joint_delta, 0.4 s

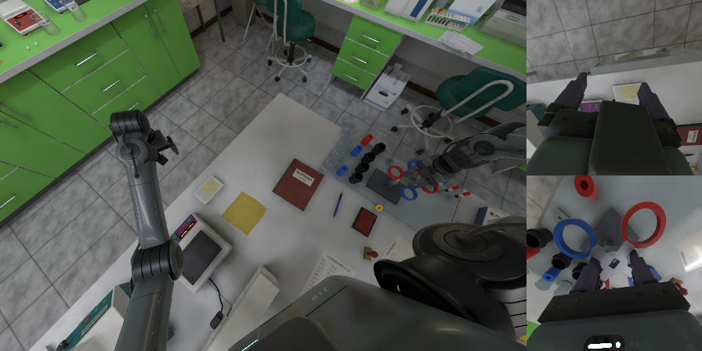R joints 36 119 -90 106 -37 10 6, 115 -665 156, 0 -1 -100, -97 23 0, 53. L joints 45 -4 -15 67 0 -105 15, 662 146 228, 14 10 -98, 4 -99 -10, 94. Torso joints 466. Camera 208 -28 814, 31 -18 -93, -50 -86 0

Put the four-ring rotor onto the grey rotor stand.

R513471512490478487609491
